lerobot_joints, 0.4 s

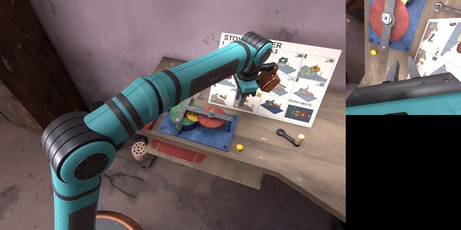R joints 13 18 80 1 84 32, 818 -171 932, -3 3 -100, 72 70 0, 24. Camera 235 -382 1583, 45 44 -77, 63 -78 -7
{"j1.pos": 13.1, "j2.pos": 18.3, "j3.pos": 79.5, "j4.pos": 1.3, "j5.pos": 83.7, "j6.pos": 32.4, "grip.pos": 22}

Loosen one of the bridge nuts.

{"j1.pos": 6.7, "j2.pos": 13.9, "j3.pos": 84.2, "j4.pos": 1.3, "j5.pos": 81.5, "j6.pos": 93.9, "grip.pos": 22}
